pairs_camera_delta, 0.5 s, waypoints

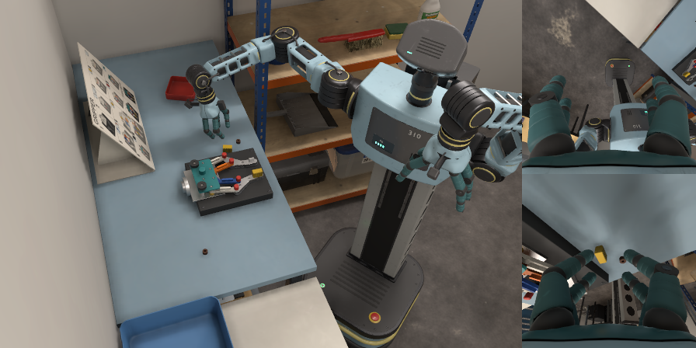R -141 -152 1831, 25 69 68, 29 -72 63, 39, tips 19 -28 132, 19 28 131, -19 27 131, -19 -28 131. L 356 23 1099, -2 65 76, -82 -45 36, 112, tips 19 66 131, 19 -66 131, -19 -66 131, -19 66 131. Base. Camera 1375, 2 -65 -76

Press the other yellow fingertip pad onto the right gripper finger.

R: position x=+11 y=+6 z=-1 rotation rx=+1.9 ry=-29.9 rz=-40.7 grip=+2 thumb thumb_x=+0 thumb_y=-1 thumb_z=+0 index index_x=+0 index_y=+1 index_z=+0 middle middle_x=+0 middle_y=+1 middle_z=+0 ring ring_x=+0 ring_y=-1 ring_z=+0 | L: position x=+0 y=+0 z=+0 rotation rx=+0.0 ry=+0.1 rz=+0.0 | base forward=+0 left=+0 turn_left=+0.0
